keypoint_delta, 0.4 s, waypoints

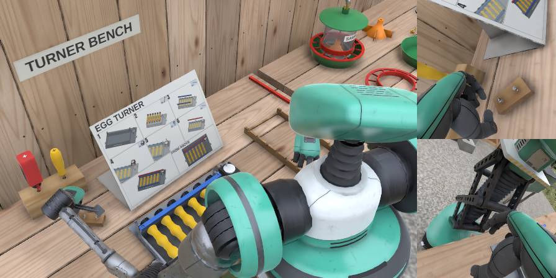R 321 1004 914, 0 100 0, -7 0 -100, 69, tips 15 5 124, 24 89 126, 7 88 125, -10 41 66, -21 39 60. L -389 1077 784, -19 98 4, -7 3 -100, 10, tips 17 -29 106, 17 -65 108, 7 -43 74, -10 -40 66, -21 -39 60. Base. Camera 1123, 1 70 72, 100 -1 0

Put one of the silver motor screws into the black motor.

R498500500504500505503500496t500500500i500500500m500500500r500500500l500500500 L515519507499499494500499503t500500500i501500500m500500500r500500501l501500500 B500500500
